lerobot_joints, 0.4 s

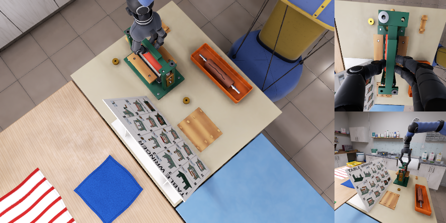R joints 132 44 -130 104 -75 26 -27, 752 -358 216, 0 0 -100, -98 19 0, 16, tips 0 -19 176, 15 19 178, -15 19 178. Torso joints 641. Base. Camera 1065 19 1107, -18 -18 -97, -63 77 -3
{"j1.pos": 132.1, "j2.pos": 44.0, "j3.pos": -130.1, "j4.pos": 103.9, "j5.pos": -75.1, "j6.pos": 25.8, "j7.pos": -26.5, "grip.pos": 10, "thumb_x.pos": 0.0, "thumb_y.pos": -19.1, "thumb_z.pos": 176.0, "index_x.pos": 15.2, "index_y.pos": 19.0, "index_z.pos": 177.5, "middle_x.pos": -15.2, "middle_y.pos": 18.8, "middle_z.pos": 177.9, "t1.pos": 641.3, "forward.pos": 0.0, "left.pos": 0.0, "turn_left.pos": 0.0}

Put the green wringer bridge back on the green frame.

{"j1.pos": 131.5, "j2.pos": 44.1, "j3.pos": -130.1, "j4.pos": 103.9, "j5.pos": -74.8, "j6.pos": 25.3, "j7.pos": -26.4, "grip.pos": 1, "thumb_x.pos": 0.0, "thumb_y.pos": 7.7, "thumb_z.pos": 163.0, "index_x.pos": 15.2, "index_y.pos": -2.9, "index_z.pos": 168.5, "middle_x.pos": -15.2, "middle_y.pos": -4.1, "middle_z.pos": 167.9, "t1.pos": 641.4, "forward.pos": 0.0, "left.pos": 0.0, "turn_left.pos": 0.0}
